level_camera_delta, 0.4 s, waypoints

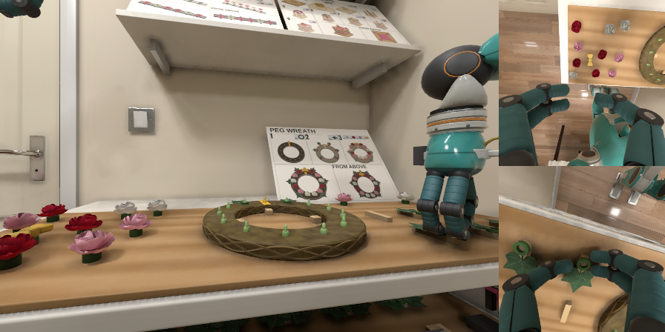R 297 100 272, -1 100 -1, -88 -1 -48, 23, tips 0 -21 129, 12 19 130, -12 20 131. L -343 -200 243, 0 100 0, 99 0 16, 32, tips 0 25 130, 12 -24 131, -12 -24 131. Base. Head -9 0. Camera 979, 0 0 100, 100 0 0

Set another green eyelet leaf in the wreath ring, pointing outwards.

R500501500500500500488t500506500i500494500m500493499 L500500500500500500501t500500500i500500500m500500500
